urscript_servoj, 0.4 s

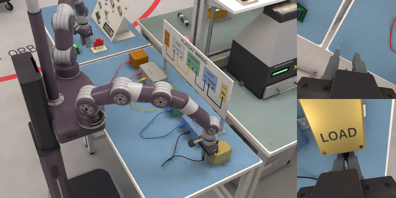R joints 32 65 13 53 0 48 -34, 512 -474 49, 0 0 -100, 2 -100 0, 13. L joints 58 19 25 100 0 36 -36, 259 509 182, 0 0 -100, 39 -92 0, 32. Torso joints 789. Base. Camera -204 -1270 1349, 34 66 -67, 90 -44 1
servoj([0.5629, 1.1419, 0.2253, 0.9286, -0.0006, 0.8409, -0.5867]) # right
rq_move(221) # right
servoj([1.0174, 0.3346, 0.4314, 1.7391, 0.0031, 0.6347, -0.6206]) # left
rq_move(169) # left
set_torso([0.789])
set_base([0.000, 0.000, 0.0000])

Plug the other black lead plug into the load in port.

servoj([0.5501, 1.1950, 0.1899, 0.8660, 0.0028, 0.8837, -0.5780]) # right
rq_move(255) # right
servoj([1.0141, 0.3378, 0.4307, 1.7360, 0.0013, 0.6362, -0.6158]) # left
set_base([0.000, 0.000, -0.0003])
